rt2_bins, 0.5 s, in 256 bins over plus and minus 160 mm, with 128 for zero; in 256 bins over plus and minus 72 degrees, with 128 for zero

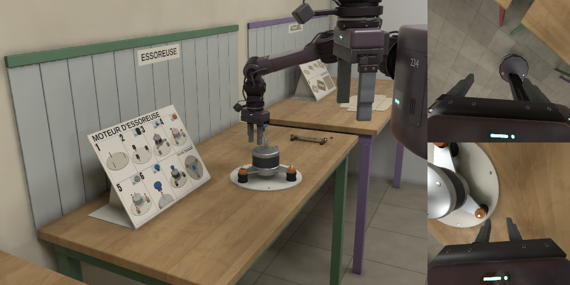R 438 -631 97, 1 0 -100, 68 -73 0, 34. L 342 299 452, 0 0 -100, 0 -100 0, 110. Base. Camera 547 1006 619, 3 -95 -31, -100 -2 -3

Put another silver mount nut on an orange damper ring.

0 129 126 127 128 128 128 176 129 125 128 128 128 128 0 135 69 105
